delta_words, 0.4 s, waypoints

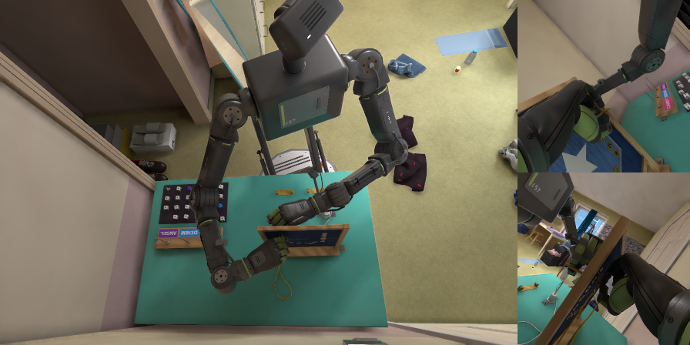R -49 963 184, 63 68 37, 62 -73 29, 0, tips 17 37 107, 19 52 109, 6 45 63, -10 43 56, -22 42 51. L -83 969 245, -64 69 -34, 67 72 18, 6, tips 18 -32 107, 18 -62 108, 7 -43 74, -10 -40 66, -21 -39 59. Base. Camera 1206, -13 91 41, 99 14 0

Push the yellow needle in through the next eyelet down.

R right 0t503511495i503488491m500500500r500500500l500500500 L right 0 close 6t500495500i500507500m500500500r500500500l500500499 B500500500
